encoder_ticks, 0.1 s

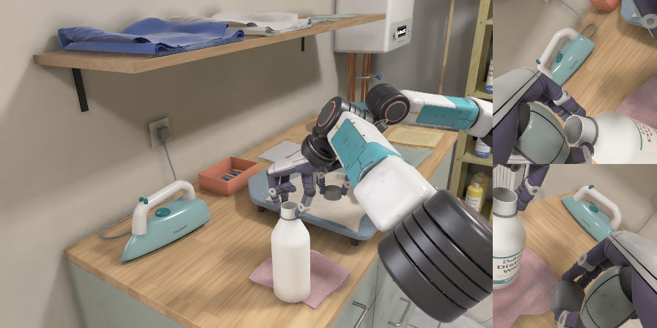R joints 127 0 -84 72 -80 67 -141, 534 237 1048, -14 15 -98, 74 67 0, 30, tips 13 20 122, 26 64 123, 5 66 124, -8 28 65, -17 31 56. L joints 15 127 18 111 100 -72 44, 489 381 1064, -4 16 -99, -97 -26 -1, 30, tips 14 -23 121, 24 -67 123, 6 -68 123, -8 -29 65, -17 -31 57. Torso joints 209. Camera -93 780 1459, 82 -43 -39, -48 -87 -5
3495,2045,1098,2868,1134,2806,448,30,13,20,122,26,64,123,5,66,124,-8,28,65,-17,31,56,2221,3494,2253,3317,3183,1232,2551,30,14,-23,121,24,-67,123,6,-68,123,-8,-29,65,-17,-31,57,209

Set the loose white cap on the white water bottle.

3495,2046,1098,2869,1133,2806,449,15,19,57,109,21,46,118,5,46,116,-8,28,63,-16,30,57,2222,3493,2253,3317,3184,1230,2551,36,14,-19,121,24,-72,123,6,-73,123,-8,-29,66,-16,-31,58,209
